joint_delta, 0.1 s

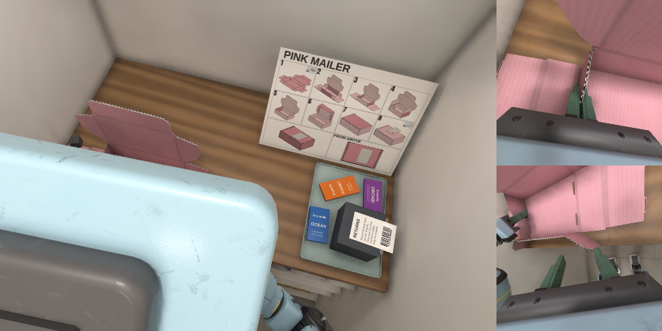R joints 24 17 -49 126 21 -91 68, 329 -13 92, 35 38 -86, -6 -90 -42, 54. L joints 22 17 -19 95 17 -69 8, 521 222 19, 56 -12 -82, -22 -98 0, 2. Torso joints 519. Base. Camera 117 -156 915, 44 -4 -90, 5 -100 6

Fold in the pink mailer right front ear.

R447532500477498606475496 L507496495480504498496501 B500500500
